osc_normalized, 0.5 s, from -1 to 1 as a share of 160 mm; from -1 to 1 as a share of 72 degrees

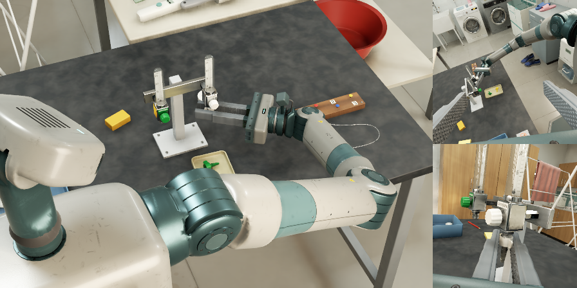R 594 -474 142, 61 79 1, 79 -61 0, 18. L 466 60 585, -21 -83 -51, -95 31 -11, 128. Camera -565 27 1329, 63 -29 -72, -43 -90 -1

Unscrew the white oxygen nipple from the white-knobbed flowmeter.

[0.041, -0.077, -0.005, -0.002, 0.001, -0.498, 0.98, 0.000, -0.002, 0.000, 0.000, 0.000, 0.000, -1.00]
